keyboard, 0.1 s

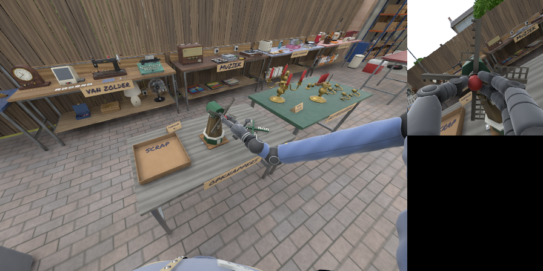R 134 496 691, -47 1 89, 72 59 37, 17, tips 0 -24 175, 15 15 177, -15 18 178. Base. Camera 773, 0 68 73, 100 0 0

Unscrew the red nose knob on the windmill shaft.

> thumb 0 -5 2 index 0 5 2 middle 0 5 2
